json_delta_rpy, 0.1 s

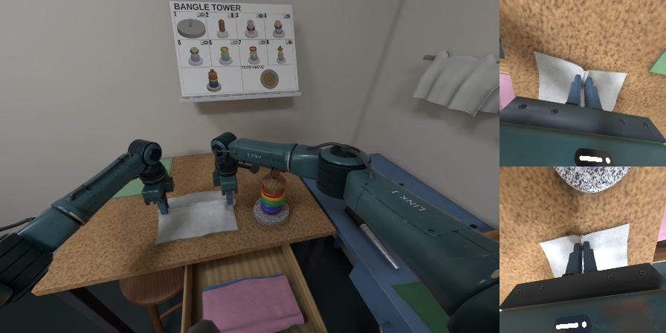R 579 -46 846, 0 0 -100, -100 1 0, 5. L 581 164 846, -2 1 -100, 100 -1 -2, 8. Base. Head -12 35. Camera 115 -18 1304, 80 -17 -57, -21 -98 0

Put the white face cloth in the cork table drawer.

{"right": {"position": {"x": -0.5, "y": -0.1, "z": 14.4}, "grip": 0.04}, "left": {"position": {"x": 0.1, "y": -0.2, "z": 13.6}, "grip": 0.07}}
